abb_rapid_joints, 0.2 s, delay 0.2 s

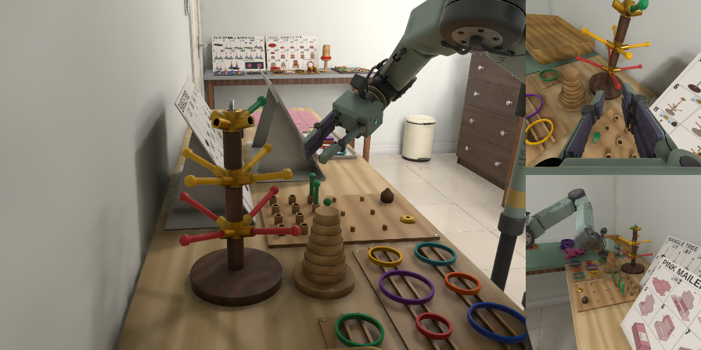R joints 4 117 98 133 119 114 -150, 566 -318 176, 89 4 -45, 16 -96 23, 28. Torso joints 613. Base. Camera 1105 224 399, -57 -75 -34, -80 60 0
MoveAbsJ [4.1,116.5,97.9,133.2,118.5,113.8,-150.0], vmax, fine, tool0;
g_MoveTo 28.4;
Set_torso [613.4];
Set_base [0.0,0.0,0.0];

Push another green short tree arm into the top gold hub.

MoveAbsJ [18.7,114.4,114.5,138.6,119.8,115.4,-156.1], vmax, fine, tool0;
